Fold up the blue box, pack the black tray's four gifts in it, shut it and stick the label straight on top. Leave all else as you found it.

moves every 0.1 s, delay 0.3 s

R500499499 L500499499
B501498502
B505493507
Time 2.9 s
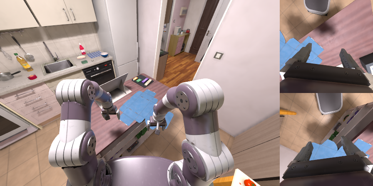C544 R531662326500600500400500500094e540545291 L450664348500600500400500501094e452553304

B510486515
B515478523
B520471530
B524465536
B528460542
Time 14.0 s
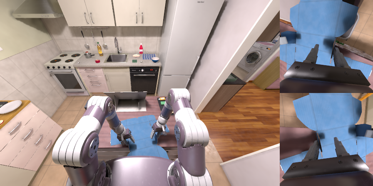C544 R532701326471589466409463481050e549582326 L486701316540589480409537482050e460581313

R484519496499500506500 L515519503502500494500
R489520497499500504500 L511520502502499495500
R493518498500500503500 L507518501501499497500
R496515498 L503515499
R498511498 L502511499
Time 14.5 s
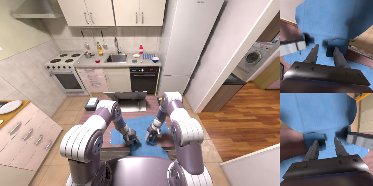C544 R521709324463586464413455482050e544590328 L497709318548586482412545482050e465590314

R498510498 L502510499
R496510498499502501500 L500510500499502499500
R493510497498505501500 L497510501499505498500
R489510496498508501500 L492510504499508499500
R484510495498510502500 L486510507500511499500
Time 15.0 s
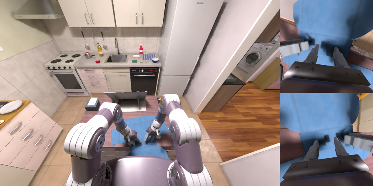C543 R520713326462586465413454481049e543596332 L498712320548586483413546483049e466596317

R480509493497511503500 L482510510501511499500
R478509491496510503500 L479510513502510500500
R479504490495506502500 L478505514503507502500
R494500503499499499500 L493501503500500499500 B500500500
R496503504 L499502499499498498497
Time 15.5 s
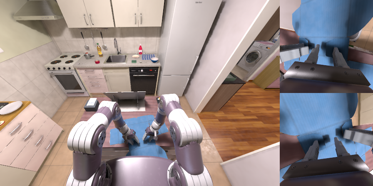C543 R514712327459588475410456494052e537594330 L492712320547583472412548495045e459597321

L501502496
hold
hold
R504497499500497502500 L504497497500498501505
R507492498499494501500 L506493498501495503500
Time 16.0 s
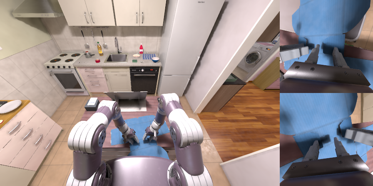C544 R517712326462589475409459496050e541592327 L495712319548582470413549496045e464597320

R511487498498490500500 L507488499502491505500
R512482499497489499500 L506483499501489506500
R512479500498491496500 L502480499501491508500
R510477501500495492500 L498477499500495510500
R508475502502498489500 L494474500498498512500
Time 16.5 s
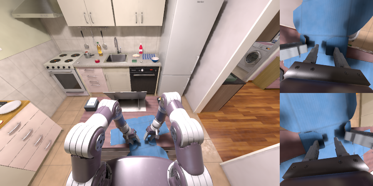C544 R519708325463588469411457487050e542590327 L496708319545586476411544488050e465592317

R508476504503499487500 L490475501497499513500
R510484512504500489500 L484484507499500512500
R514494523505501490500 L477494514501500511500
R519500535507501490500 L467500523502499512500
R522502543508501490500 L461502531503499513500
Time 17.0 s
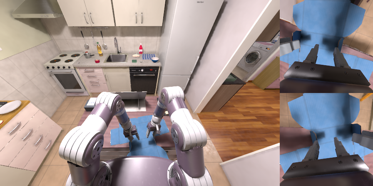C544 R525696328481593469406474480050e540577324 L493696320528593478405524481050e470577313

R518505549509501494500 L462506537505499510500
R513509551510501498500 L465510540507500505500
R510511551510500501500 L468511542508500503500
R509511551510500502500 L469512543508500503500
R508512552510501502500 L469512543508500503500
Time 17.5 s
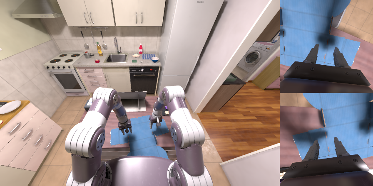C544 R535697349493598482403490480050e541578325 L476696335511598485402508480050e466574318

R508514550509501502500 L470514542508499502500
R507520541508500501500 L475521534507499502500
R505528528506500501500 L482529524505500501500
R503532514 L490533512
R501532504 L496532503
